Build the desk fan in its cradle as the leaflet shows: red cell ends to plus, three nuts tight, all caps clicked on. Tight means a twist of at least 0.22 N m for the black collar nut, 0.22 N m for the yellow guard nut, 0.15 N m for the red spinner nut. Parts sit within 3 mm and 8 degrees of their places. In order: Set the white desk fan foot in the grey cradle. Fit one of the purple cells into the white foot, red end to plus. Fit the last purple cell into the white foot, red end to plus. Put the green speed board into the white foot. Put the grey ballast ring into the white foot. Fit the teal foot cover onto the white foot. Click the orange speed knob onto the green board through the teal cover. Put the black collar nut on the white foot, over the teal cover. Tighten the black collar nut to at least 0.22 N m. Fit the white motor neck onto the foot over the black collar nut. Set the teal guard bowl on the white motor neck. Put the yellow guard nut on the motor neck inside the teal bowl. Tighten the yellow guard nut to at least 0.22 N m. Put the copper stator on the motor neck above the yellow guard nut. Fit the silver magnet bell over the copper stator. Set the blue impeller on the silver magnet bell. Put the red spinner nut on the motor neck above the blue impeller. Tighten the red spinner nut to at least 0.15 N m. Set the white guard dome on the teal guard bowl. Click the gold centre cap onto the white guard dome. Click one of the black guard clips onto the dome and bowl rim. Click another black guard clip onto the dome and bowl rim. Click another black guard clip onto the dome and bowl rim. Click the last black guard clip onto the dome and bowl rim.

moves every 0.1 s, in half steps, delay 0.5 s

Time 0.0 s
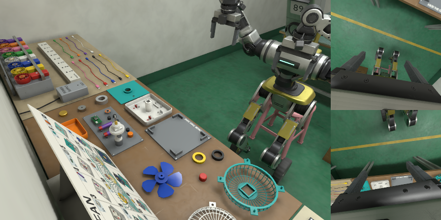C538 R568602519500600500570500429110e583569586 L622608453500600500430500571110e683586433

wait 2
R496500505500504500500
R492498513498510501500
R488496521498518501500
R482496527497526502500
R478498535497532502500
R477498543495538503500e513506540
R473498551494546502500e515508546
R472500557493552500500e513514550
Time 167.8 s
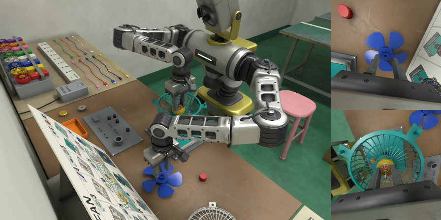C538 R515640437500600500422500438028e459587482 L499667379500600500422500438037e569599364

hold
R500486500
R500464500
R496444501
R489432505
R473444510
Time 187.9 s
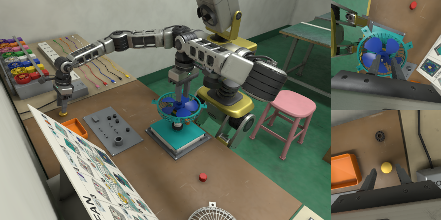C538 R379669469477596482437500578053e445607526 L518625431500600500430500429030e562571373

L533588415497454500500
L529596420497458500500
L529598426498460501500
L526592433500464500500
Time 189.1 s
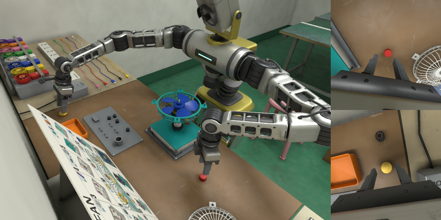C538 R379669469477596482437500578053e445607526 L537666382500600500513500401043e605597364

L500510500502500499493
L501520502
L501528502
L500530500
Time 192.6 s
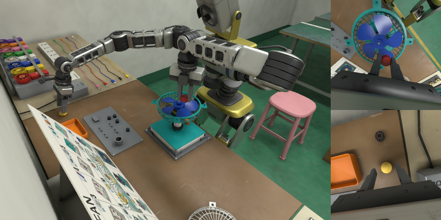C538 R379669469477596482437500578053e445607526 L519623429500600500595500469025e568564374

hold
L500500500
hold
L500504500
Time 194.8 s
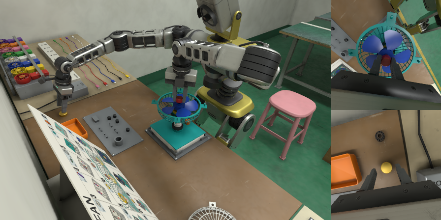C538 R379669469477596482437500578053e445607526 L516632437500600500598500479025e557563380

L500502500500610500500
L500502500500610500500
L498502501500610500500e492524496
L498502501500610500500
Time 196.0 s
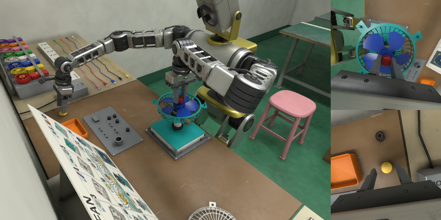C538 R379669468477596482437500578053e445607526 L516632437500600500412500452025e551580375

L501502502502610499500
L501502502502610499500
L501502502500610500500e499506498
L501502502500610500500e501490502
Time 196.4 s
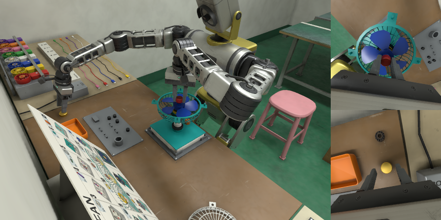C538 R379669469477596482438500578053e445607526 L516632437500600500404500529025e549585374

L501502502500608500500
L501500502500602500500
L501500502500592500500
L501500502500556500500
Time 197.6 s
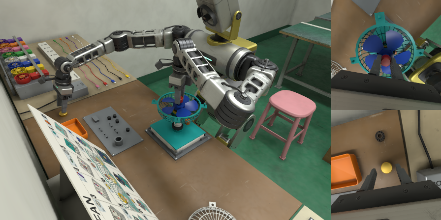C538 R379669469477596482437500578053e445607526 L515632437500600500545500589025e547592374

L500500500500390500500e507476503
L500500500500384500500
L499500498500384500500
L500500500500384500500e510470503
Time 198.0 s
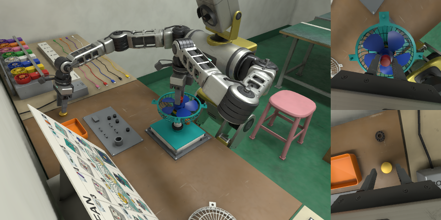C538 R379669469477596482437500578053e445607526 L515632437500600500530500595034e548588374

L500498500500382500500
L500498500501382502500
L500500500501382502500e506488501
L500502500500384500500
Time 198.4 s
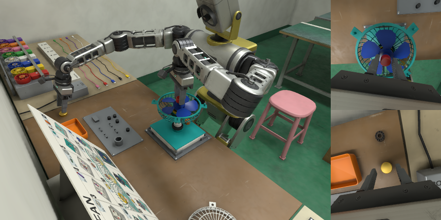C538 R379669469477596482437500578053e445607526 L516632437500600500453500588034e550583374

L500500500500384500500
L500498500500382500500
L500500500500382500500e511468509
L500500500500384500500
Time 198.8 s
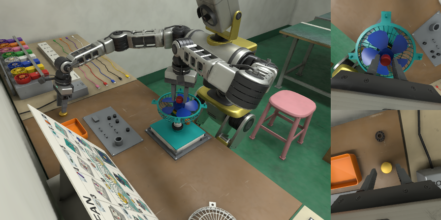C538 R379669469477596482437500578053e445607526 L515632437500600500402500522034e552577375

L500500500500384500500
L500500500500382500500
L500500500500382500500e512464514
L500500500500384500500
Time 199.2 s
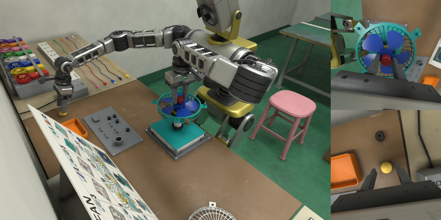C538 R379669469477596482438500578053e445607526 L516632437500600500420500440034e553574376

L500500500500384500500
L500500500500382500500
L500498500500384500500e512462521
L500498500500390500500
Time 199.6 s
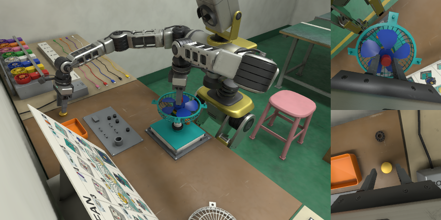C538 R379669469477596482437500578053e445607526 L515632437500600500493500400034e555567378

L500500500500404500465
L500500500500440500500
hold
hold
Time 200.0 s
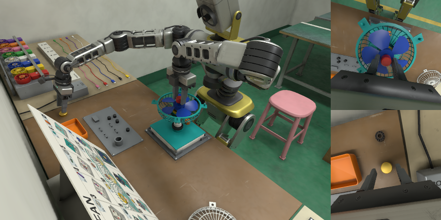C538 R379669469477596482437500578053e445607526 L515632437500600500571500430034e557560381

L500500500500506500500
L500500500500532500500
L500500500500562500500
L500500500500588500500
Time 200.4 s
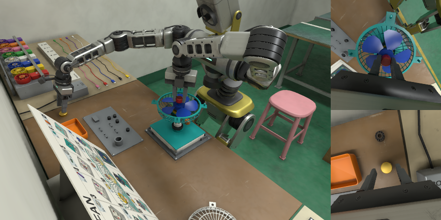C538 R379669469477596482437500578053e445607526 L516632437500600500597500477026e560554385

L500500500500604500500
L500500500500610500500e490530485
L500500500500612500500
L500500500500612500500
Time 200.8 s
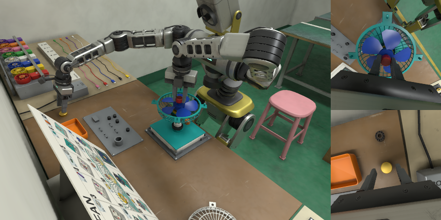C538 R379669469477596482437500578053e445607526 L516632437500600500595500470026e559555384

L500500500500612500500
L500500500500610500500e490528490
L500500500500610500500
L500500500500612500500
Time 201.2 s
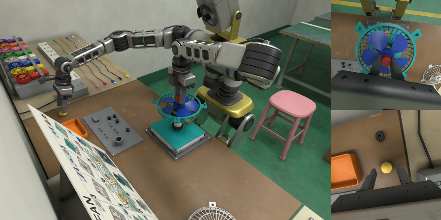C538 R379669469477596482437500578053e445607526 L516632437500600500543500410026e557561380

L500500500500612500500
L500500500500612500500e491524494
L500500500500612500500
L500500500500612500500
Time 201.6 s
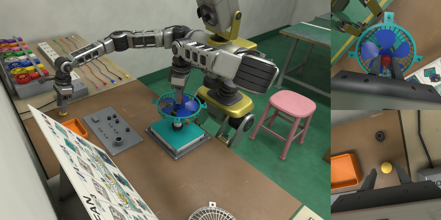C538 R379669469477596482437500578053e445607526 L516632437500600500464500407026e555568377

L500500500500612500500
L500502500500610500500e493520497
L500502500500610500500
L500502500500612500500
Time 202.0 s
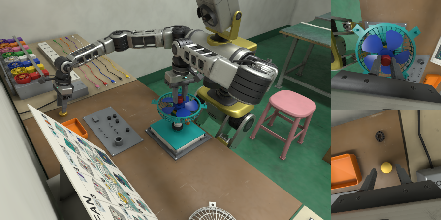C538 R379669469477596482437500578053e445607526 L516632437500600500411500454026e553574376

L500500500500612500500
L500500500500612500500
L500502500500612500500e494520499
L500502500500612500500
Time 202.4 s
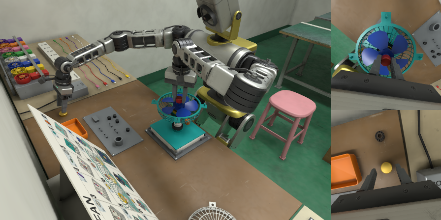C538 R379669469477596482437500578053e445607526 L515632437500600500409500542026e551580375

L500502500500610500500
L500502500500604500500
L500502500500592500500
L500500500500556500500
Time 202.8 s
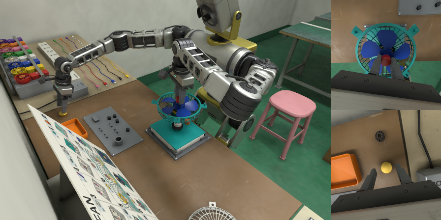C538 R379669469477596482437500578053e445607526 L515632437500600500469500595026e549585374

L500500500500522500500
hold
hold
L500500500500500500515
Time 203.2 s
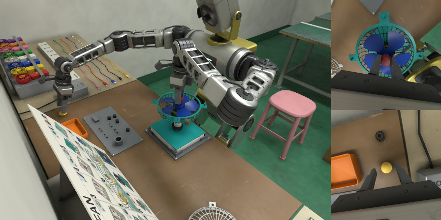C538 R379669469477596482437500578053e445607526 L515632437500600500545500589026e548590374

L500500500500494500509
L500500500500468500500e503488500
L500500500500436500500
L500500500500410500500
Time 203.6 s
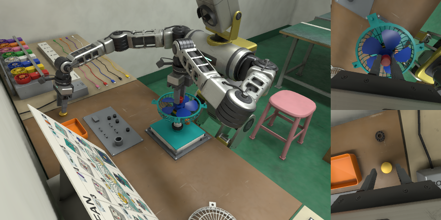C538 R379669469477596482437500578053e445607526 L515632437500600500560500580026e547592374

L500500500500396500500
L500500500500390500500e509474499
L500500500500388500500
L500500500500388500500
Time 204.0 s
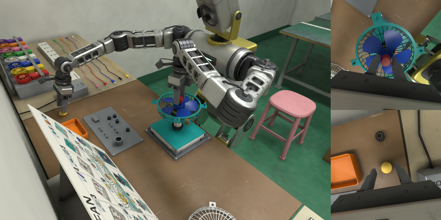C538 R379669469477596482437500578053e445607526 L515632437500600500546500589035e548591374

L500500500500390500500
L500500500501390502500e511472502
L500500500501388502500
L500500500500388500500
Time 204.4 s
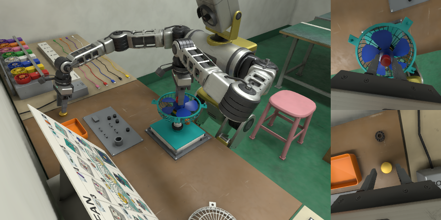C538 R379669469477596482437500578053e445607526 L515632437500600500472500596035e549586374

L500500500500388500500
L500500500500388500500
L500500500500388500500e511470505
L500498500500390500500
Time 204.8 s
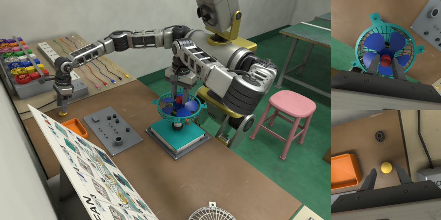C538 R379670469477596482437500578053e445607526 L515632437500600500411500546035e550581374

L500498500500390500500
L500500500500388500500
L500500500500388500500e511468509
L500500500500388500500
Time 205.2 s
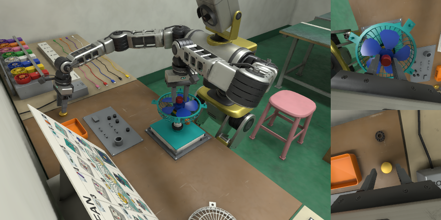C538 R379669469477596482437500578053e445607526 L516632437500600500406500466035e552576375

L500500500498388501500
L500500500500390500500
L500500500500390500500e513466515
L500500500500388500500
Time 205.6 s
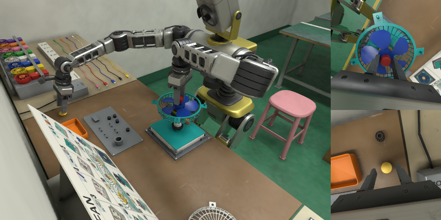C538 R379669469477596482437500578053e445607526 L515632437501600500461500408035e554570377

L500500500500390500500
L500500500500396500500
L500500500500408500465
L500498500500444500500
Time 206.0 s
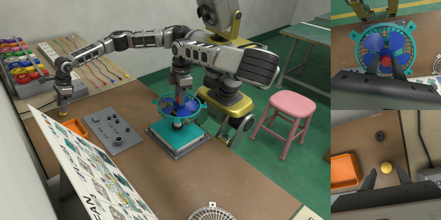C538 R379669469477596482438500578053e445607526 L515632437501600500540500408035e556564379

L500500500500480500500
hold
L500500500500504500500
L500500500500532500500
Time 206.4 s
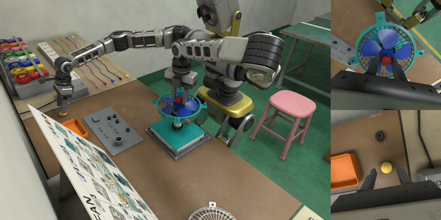C538 R379669469477596482437500578053e445607526 L516632437500600500593500463035e559557383

L500500500500564500500
L500500500500588500500e491522487
L500500500500604500500
L500500500500610500500
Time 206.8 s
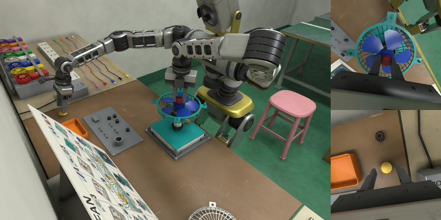C538 R379669469477596482437500578053e445607526 L516632437500600501598500479025e559555384

L500500500500610500500
L500500500500612500500
L500500500500612500500e492528489
L500500500500612500500
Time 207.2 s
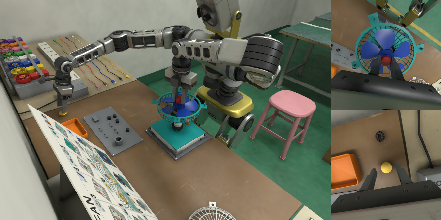C538 R379669469477596482437500578053e445607526 L515632437500600500576500435025e558558382

L500500500500610500500
L500500500500610500500
L500500500500612500500e491524491
L500500500500612500500
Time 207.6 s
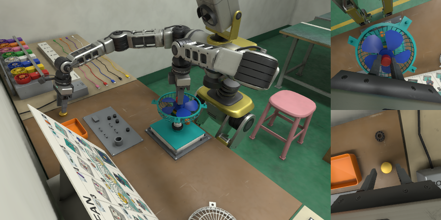C538 R379669469477596482438500578053e445607526 L515632437501600500504500400025e555566378

L500500500500612500500
L500500500500612500500
L500500500500612500500e494524495
L500500500500610500500
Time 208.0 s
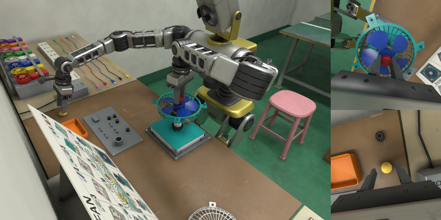C538 R379669469477596482437500578053e445607526 L515632437500600500430500428025e553572376

L500500500500610500500
L500500500500612500500
L500500500500612500500e497520495
L500500500500612500500
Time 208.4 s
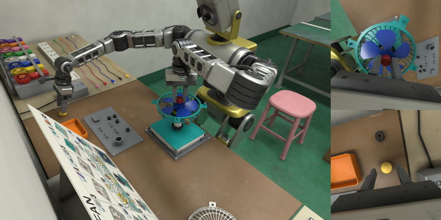C538 R379669469477596482438500578053e445607526 L515632437500600500400500503025e551578375

L500500500500612500500
L500500500500612500500
L500500500500610500500
L500500500500604500500e494518502
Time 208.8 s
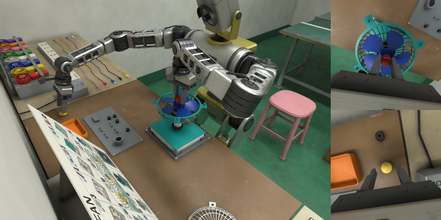C538 R379669469477596482437500578053e445607526 L515632437499600500433500575025e550583374

L500500500499592498500
L500500500500558500500
hold
hold
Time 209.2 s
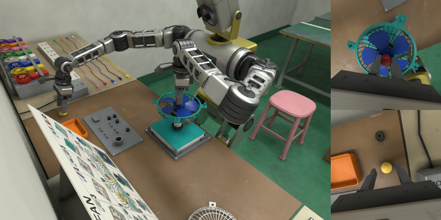C538 R379669469477596482437500578053e445607526 L515632437499600500509500600025e549588374

hold
L500500500500500500514
L500500500500494500509
L500500500500468500500
